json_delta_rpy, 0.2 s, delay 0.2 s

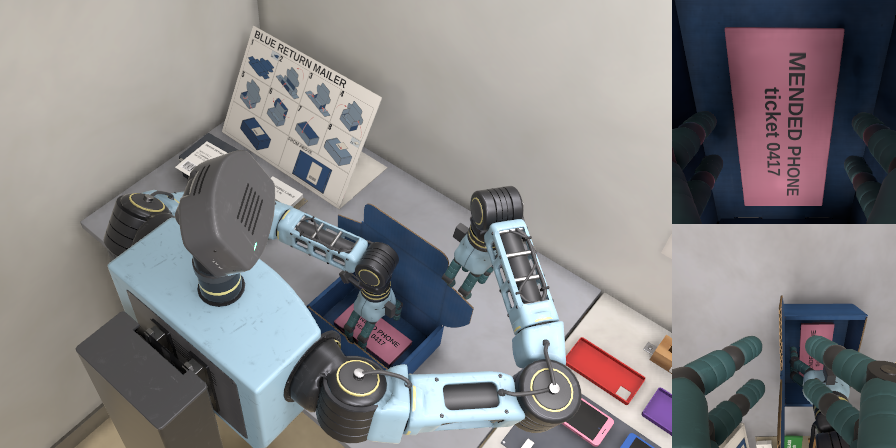R 463 -186 272, 1 10 -99, -100 2 0, 30, tips 19 -23 131, 19 23 131, -19 23 131, -19 -23 131. L 389 -32 34, 0 0 -100, 100 -2 0, 96, tips 19 56 131, 19 -56 131, -19 -56 131, -19 56 131. Base. Camera -309 -546 1410, 48 43 -77, 66 -75 0

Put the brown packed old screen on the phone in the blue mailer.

{"right": {"position": {"x": 0.0, "y": -0.3, "z": -0.1}, "grip": 0.26}, "left": {"position": {"x": -6.9, "y": 26.1, "z": 23.6}}}
